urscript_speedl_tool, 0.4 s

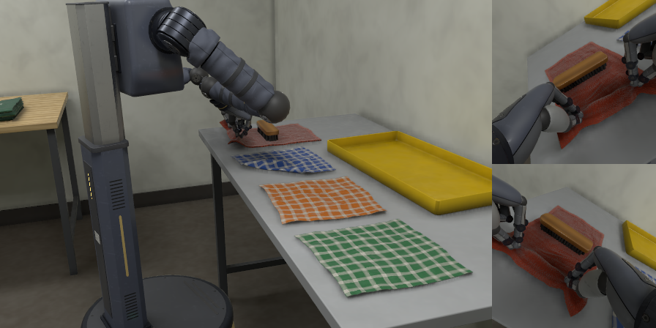R -42 486 1796, -5 98 21, 94 -2 34, 0, tips 15 41 124, 23 44 124, 6 52 126, -9 41 58, -21 40 52. L -74 486 1936, 6 98 -21, -99 3 -14, 0, tips 16 -41 125, 23 -46 124, 6 -53 126, -10 -40 58, -21 -40 53. Base. Camera 530, -1 32 95, 100 4 0

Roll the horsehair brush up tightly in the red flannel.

speedl(in_tool([0.010, 0.054, -0.077, 0.02, 0.00, 0.00]), a=5) # right
rq_move(254) # right
set_thumb([0.000, 0.000, 0.000]) # right
set_index([0.000, 0.000, 0.000]) # right
set_middle([0.000, 0.000, 0.000]) # right
set_ring([-0.002, 0.002, -0.001]) # right
set_little([-0.001, 0.003, -0.002]) # right
speedl(in_tool([0.008, -0.059, -0.080, -0.03, -0.01, -0.01]), a=5) # left
rq_move(254) # left
set_thumb([0.000, 0.000, 0.000]) # left
set_index([0.000, 0.000, 0.000]) # left
set_middle([0.000, 0.000, 0.000]) # left
set_ring([0.000, 0.000, 0.000]) # left
set_little([-0.001, -0.002, -0.002]) # left
set_base([0.000, 0.000, 0.000])
